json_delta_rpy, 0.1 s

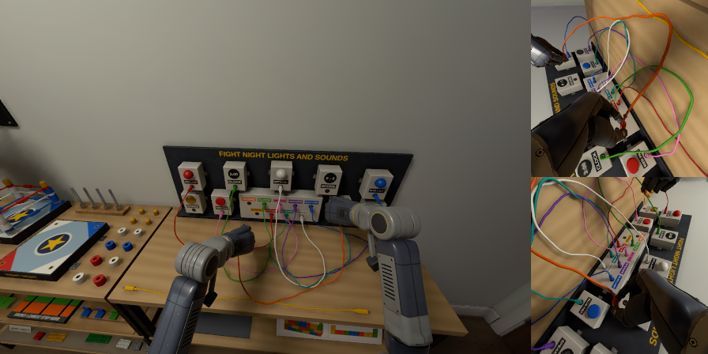R 598 -203 193, 75 -37 -55, 31 93 -20, 2, tips 13 34 124, 16 57 125, 7 45 64, -10 43 57, -22 41 52. L 526 133 124, 76 36 -54, -30 93 20, 1, tips 13 -36 125, 16 -59 126, 6 -45 65, -10 -43 57, -22 -41 52. Base. Camera 122 7 626, 84 7 -54, 8 -100 0

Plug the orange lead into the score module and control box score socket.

{"right": {"position": {"x": 14.1, "y": 4.7, "z": 1.3}, "rotation": {"roll": -0.7, "pitch": 0.6, "yaw": 3.4}, "grip": 0.00, "thumb": {"thumb_x": 0.0, "thumb_y": 1.0, "thumb_z": 0.1}, "index": {"index_x": -0.1, "index_y": -1.3, "index_z": -0.3}, "middle": {"middle_x": 0.1, "middle_y": -0.2, "middle_z": -1.5}}, "left": {"position": {"x": 13.8, "y": -1.1, "z": 0.0}, "rotation": {"roll": 0.6, "pitch": 0.6, "yaw": -3.5}, "grip": 0.00, "little": {"little_x": -0.3, "little_y": -0.7, "little_z": 1.3}}}
